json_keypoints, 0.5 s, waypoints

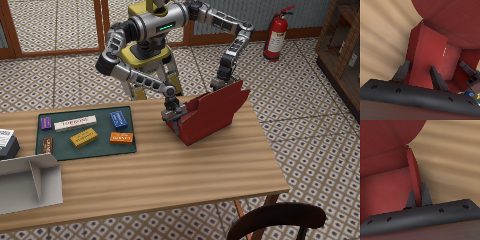R 534 -205 34, 47 0 -88, 0 -100 0, 9. L 511 38 82, 23 -33 -92, 0 -94 34, 54. Base. Camera 1503 -979 1377, -55 44 -71, 58 81 5
{"right": {"points": [478.1, -204.5, 140.3, 534.1, -190.4, 34.1, 534.0, -219.0, 34.1]}, "left": {"points": [484.0, 77.9, 191.8, 511.1, 3.6, 94.3, 511.1, 72.9, 69.4]}, "base": [0.0, 0.0, 0.000]}

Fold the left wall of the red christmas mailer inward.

{"right": {"points": [476.2, -205.1, 127.7, 533.1, -194.6, 22.1, 533.2, -214.6, 22.1]}, "left": {"points": [480.3, 42.0, 149.7, 531.0, 11.9, 41.0, 530.9, 72.2, 40.9]}, "base": [0.4, 0.1, 0.001]}
